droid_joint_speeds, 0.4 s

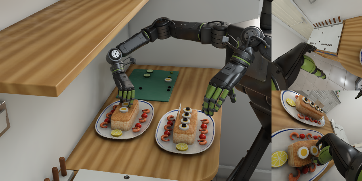R joints 85 73 -102 78 132 -70 -106, 442 -409 81, 16 1 -99, -8 100 0, 30, tips 15 15 124, 15 76 125, 7 44 71, -10 40 63, -21 39 58. L joints 97 52 -67 125 74 -99 68, 431 178 317, 0 0 -100, -100 0 0, 96, tips 15 12 123, 21 -106 124, 4 -106 125, -13 -107 122, -28 -104 102. Torso joints 434. Base. Camera 1171 916 858, -46 -78 -43, -85 52 -4

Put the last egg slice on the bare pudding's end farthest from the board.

[0.05, 0.39, 0.08, 0.27, -0.07, -0.17, 0.06, 0.68, 0.000, 0.000, 0.000, 0.000, 0.003, 0.000, 0.000, 0.000, 0.003, 0.000, 0.000, 0.002, -0.001, 0.000, 0.004, 0.00, 0.00, 0.00, 0.00, 0.00, 0.00, 0.00, 0.00, 0.000, 0.000, 0.000, 0.000, 0.000, 0.000, 0.000, 0.000, 0.000, 0.000, 0.000, 0.000, 0.000, 0.000, 0.000, 0.000, 0.000, 0.000, 0.000]
